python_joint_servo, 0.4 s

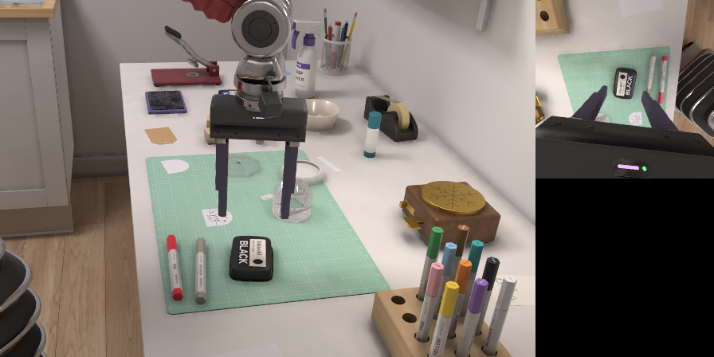R joints 64 39 84 0 58 -96, 305 -575 101, 0 -1 -100, -54 84 0, 80. Camera -376 -991 577, 76 44 -47, 53 -85 6
arm.servo_j([1.109, 0.674, 1.460, -0.007, 1.004, -1.673])
arm.gripper.move(0.080)

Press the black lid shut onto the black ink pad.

arm.servo_j([1.108, 0.643, 1.432, -0.006, 1.067, -1.673])
